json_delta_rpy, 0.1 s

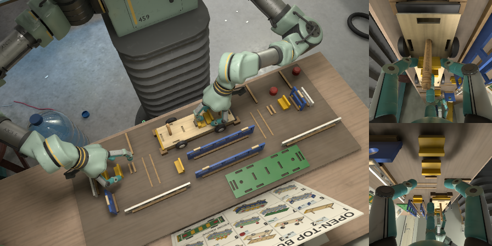R 423 -287 91, 0 43 -90, -87 45 21, 64, tips 0 -40 147, 35 20 146, -35 20 146. L 379 32 74, -1 -36 -93, 87 46 -19, 40, tips 0 30 147, 29 -19 147, -16 -9 143. Base. Camera 781 -131 914, -44 9 -89, 38 92 -9

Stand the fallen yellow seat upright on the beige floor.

{"left": {"grip": 0.32, "thumb": {"thumb_x": 0.0, "thumb_y": 1.6, "thumb_z": -0.1}, "index": {"index_x": 1.8, "index_y": -0.7, "index_z": -0.3}, "middle": {"middle_x": -1.1, "middle_y": -0.5, "middle_z": 0.0}}}
